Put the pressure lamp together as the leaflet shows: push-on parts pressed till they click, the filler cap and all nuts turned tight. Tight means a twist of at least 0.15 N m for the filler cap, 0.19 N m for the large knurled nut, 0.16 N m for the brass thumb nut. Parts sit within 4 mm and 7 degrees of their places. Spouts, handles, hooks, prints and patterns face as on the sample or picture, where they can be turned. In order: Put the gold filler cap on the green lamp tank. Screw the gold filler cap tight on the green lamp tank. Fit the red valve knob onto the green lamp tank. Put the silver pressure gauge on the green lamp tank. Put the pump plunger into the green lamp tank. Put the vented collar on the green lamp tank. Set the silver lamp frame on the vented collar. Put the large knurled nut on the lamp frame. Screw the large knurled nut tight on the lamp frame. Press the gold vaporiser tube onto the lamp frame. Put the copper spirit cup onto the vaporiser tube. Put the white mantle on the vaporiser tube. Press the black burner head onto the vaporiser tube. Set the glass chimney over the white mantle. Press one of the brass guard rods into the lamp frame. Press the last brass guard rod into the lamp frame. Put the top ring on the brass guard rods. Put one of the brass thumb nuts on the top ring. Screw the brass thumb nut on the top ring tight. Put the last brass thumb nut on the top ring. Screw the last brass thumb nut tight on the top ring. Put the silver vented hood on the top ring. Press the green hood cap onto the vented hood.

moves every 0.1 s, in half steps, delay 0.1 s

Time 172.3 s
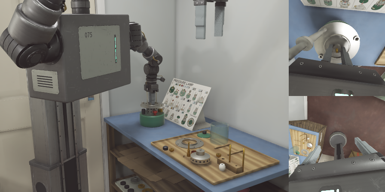C513 R538514447500600500448500415110e473449451 L507630732501600500527500404027e484527683

L499500499500504500500
hold
hold
hold
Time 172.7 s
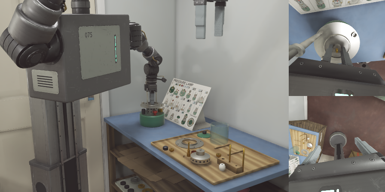C513 R538514448500600500448500415110e473449451 L507630732500600500516500401027e484526683

L500500500500456500509
L500500500500414500500
L500500500499394501500
L499498499499392501500
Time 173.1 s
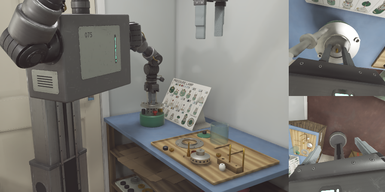C513 R538514448500600500448500415110e473449451 L507630732500600500551500414036e483528683

L500498500500394500500
L500498500500392500500
L499500499500392500500
L499500499500394500500
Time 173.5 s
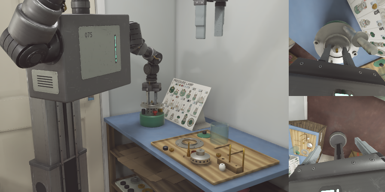C513 R538514448500600500448500415110e473449451 L507630732500600500596499473036e483533682

L500498500499394501500
L501498499499400501497
L501500499500432500500
L499500499500476500496
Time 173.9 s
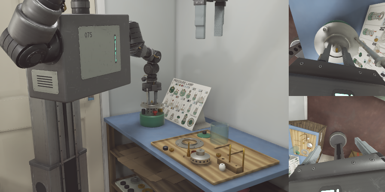C513 R538514448500600500448500415110e473449451 L507630731500600499590500543033e483538681

L500500500500536500500
L500498500500582500497e503492500
L500500500500604500500
L500500500500610500497
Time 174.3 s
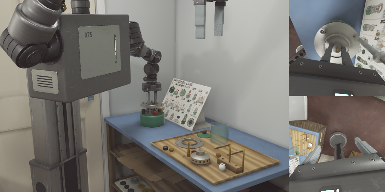C513 R538514448500600500448500415110e473449451 L507630731500600499599500513029e483537681

L500500500501608499500
L500500500501608499500
L500500500500608500500
L500500500500608500500
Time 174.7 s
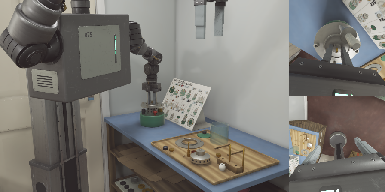C513 R538514447500600500448500415110e473449451 L507630732500600500580500440027e483533682

L500502500500608500500
L500502500500600500500
L500502500500564500500
L500502500500528500500
